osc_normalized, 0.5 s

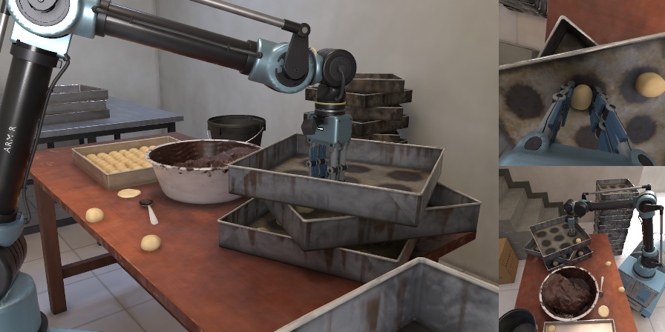R 501 -649 168, 0 0 -100, 71 71 0, 35. Camera -457 -601 478, 95 12 -27, 13 -99 0

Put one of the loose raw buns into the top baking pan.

[0.003, -0.004, -0.009, 0.000, 0.000, 0.000, -0.04]
